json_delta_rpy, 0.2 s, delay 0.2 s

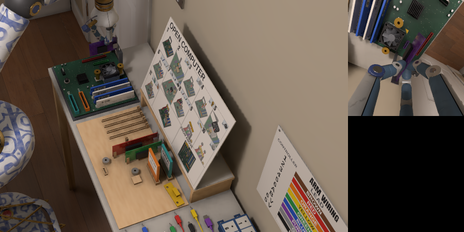R 549 248 151, 0 0 -100, 1 100 0, 0, tips 0 -8 146, 5 4 146, -5 4 146. Base. Camera 121 -1083 1516, 29 55 -78, 91 -40 6

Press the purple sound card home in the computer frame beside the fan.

{"arm": {"position": {"x": 0.0, "y": 0.5, "z": -15.7}, "grip": 0.22}}
